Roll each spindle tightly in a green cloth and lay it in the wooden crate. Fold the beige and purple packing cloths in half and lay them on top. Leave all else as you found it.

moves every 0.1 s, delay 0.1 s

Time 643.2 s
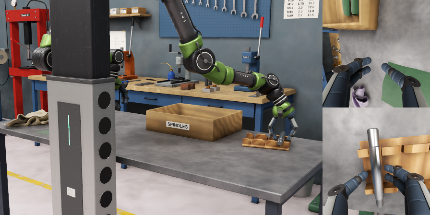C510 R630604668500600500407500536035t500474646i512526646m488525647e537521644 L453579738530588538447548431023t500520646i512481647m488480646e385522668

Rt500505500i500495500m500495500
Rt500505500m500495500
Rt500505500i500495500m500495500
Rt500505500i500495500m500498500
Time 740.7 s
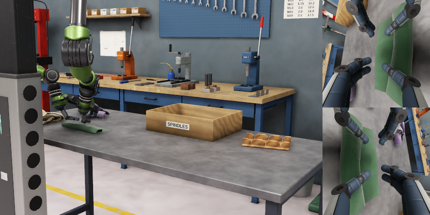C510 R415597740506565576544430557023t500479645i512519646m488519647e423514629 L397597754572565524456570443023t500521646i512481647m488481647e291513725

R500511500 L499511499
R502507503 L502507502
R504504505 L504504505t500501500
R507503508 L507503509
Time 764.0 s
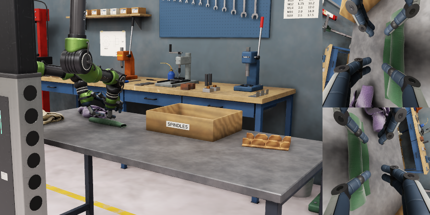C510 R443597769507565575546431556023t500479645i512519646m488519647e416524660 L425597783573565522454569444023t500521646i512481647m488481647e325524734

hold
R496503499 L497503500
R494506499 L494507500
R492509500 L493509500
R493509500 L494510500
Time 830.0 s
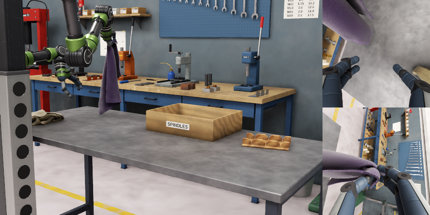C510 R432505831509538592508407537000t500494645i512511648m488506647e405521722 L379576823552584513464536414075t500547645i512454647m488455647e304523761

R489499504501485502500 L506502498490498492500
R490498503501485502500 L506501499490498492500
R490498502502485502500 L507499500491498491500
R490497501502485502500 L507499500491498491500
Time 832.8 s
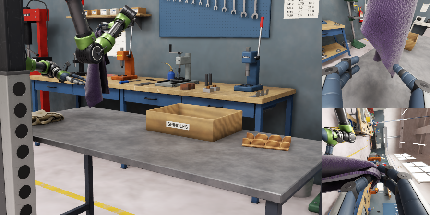C510 R417492826425507566495400505000t500495645i512511648m488506647e417518730 L388565835594534497497500400075t500547645i512454647m488455647e312523774

hold
hold
hold
hold
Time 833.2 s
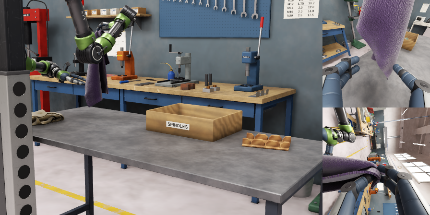C510 R417492826425507566495400505000t500495645i512511648m488506647e417518730 L388565835594534497497500400075t500547645i512454647m488455647e312523774

hold
hold
hold
hold
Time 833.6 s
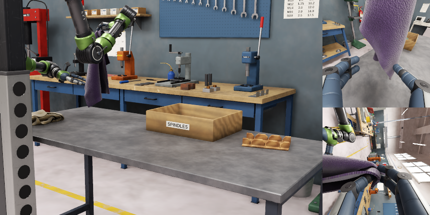C510 R417492826425507566495400505000t500495645i512511648m488506647e417518730 L388565834594534497497500400075t500547645i512454647m488455647e312523774

hold
hold
hold
hold
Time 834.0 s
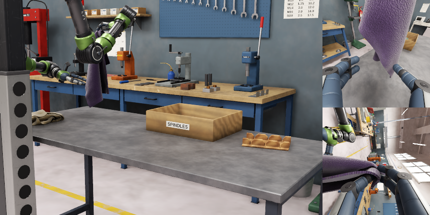C510 R417492826425507566495400505000t500495645i512511648m488506647e417518730 L388565834594534497497500400075t500547645i512454647m488455647e312523774

hold
hold
hold
hold
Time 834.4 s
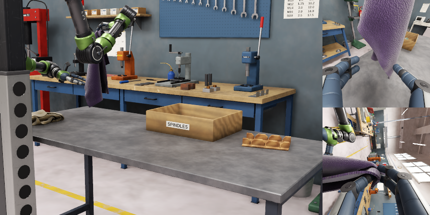C510 R417492826425507566495400505000t500495645i512511648m488506647e417518730 L388565834594534497497500400075t500547645i512454647m488455647e312523774

hold
hold
hold
hold
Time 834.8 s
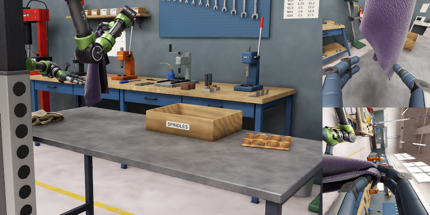C510 R417492826425507566495400505000t500495645i512511648m488506647e417518730 L388565834594534497497500400075t500547645i512454647m488455647e312523774

hold
hold
hold
hold
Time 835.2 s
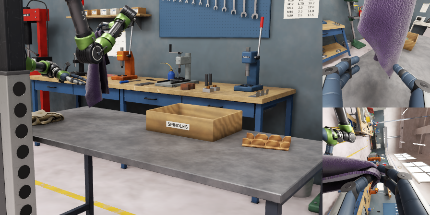C510 R417492826425507566495400505000t500495645i512511648m488506647e417518730 L388565834594534497497500400075t500547645i512454647m488455647e312523774

hold
hold
hold
hold
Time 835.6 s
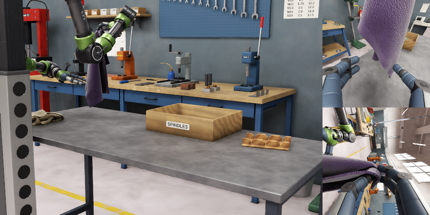C510 R417492826425507566495400505000t500495645i512511648m488506647e417518730 L388565834594534497497500400075t500547645i512454647m488455647e312523774

hold
hold
hold
hold
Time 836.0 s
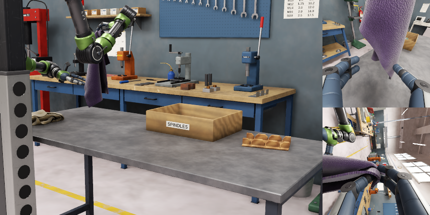C510 R417492826425507566495400505000t500495645i512511648m488506647e417518730 L388565834594534497497500400075t500547645i512454647m488455647e312523774

hold
hold
hold
hold
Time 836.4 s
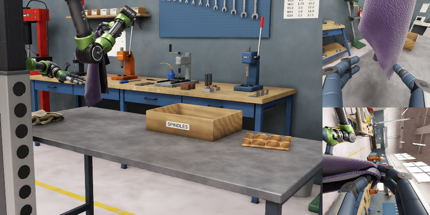C510 R417492826425507566495400505000t500495645i512511648m488506647e417518730 L388565834594534497497500400075t500547645i512454647m488455647e312523774

hold
hold
hold
hold
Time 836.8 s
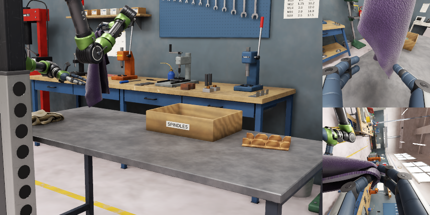C510 R417492826425507566495400505000t500495645i512511648m488506647e417518730 L388565834594534497497500400075t500547645i512454647m488455647e312523774

hold
hold
hold
hold
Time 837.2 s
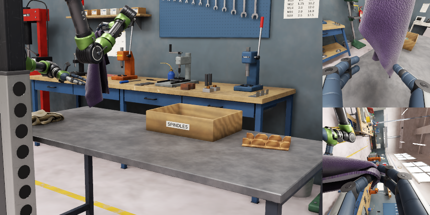C510 R417492826425507566495400505000t500495645i512511648m488506647e417518730 L388565834594534497497500400075t500547645i512454647m488455647e312523774

hold
hold
hold
hold
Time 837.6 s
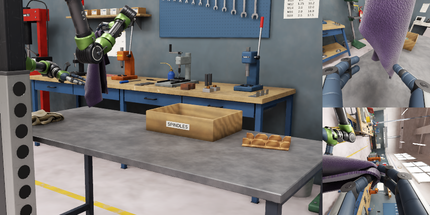C510 R417492826425507566495400505000t500495645i512511648m488506647e417518730 L388565834594534497497500400075t500547645i512454647m488455647e312523774

hold
hold
hold
hold
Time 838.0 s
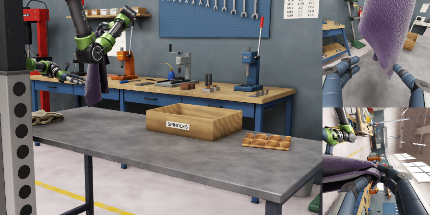C510 R417492826425507566495400505000t500495645i512511648m488506647e417518730 L388565834594534497497500400075t500547645i512454647m488455647e312523774

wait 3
R499500499 Lt500499500m500501500
R499501501499502500500 L500500496500498500500t500495500i500504500m500505500
R498503503498503499500 L501500493500497500500
R498505506497506499500 L501501488501495501500t500495500i500505500m500505500
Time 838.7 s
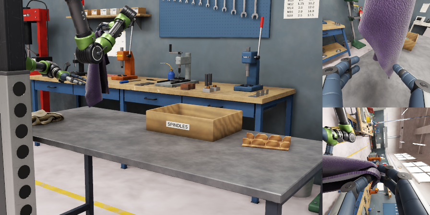C510 R417492826426507567495400505000t500495645i512511648m488506647e417518730 L388565834594534497497500400073t500546645i512455647m488456647e312523774

R498507508495508499500 L501501485501493501500t500495500i500505500m500505500
R498509510494511499500 L500501482501491501500t500496500i500505500
R498510511493512498500 L499501480500490501500i500502500m500502500
R498511512493513498500 L498499479500489501500t500487499i500509499m500509499
